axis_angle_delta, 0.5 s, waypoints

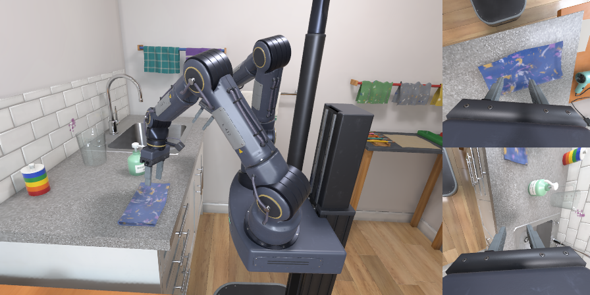R 311 -331 1114, 58 1 -82, 82 1 58, 44. L 452 -45 994, 13 10 -99, 34 93 13, 54. Base. Camera 220 729 1451, -1 -92 -39, -100 0 3

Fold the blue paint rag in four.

right position: 0.0 0.0 0.0; rotation: 0.28 0.72 -0.64 0.1; gripper: 4.5
left position: 1.6 -5.4 -2.6; rotation: -0.29 0.29 0.91 20.8
base: 0.0 0.0 0.0
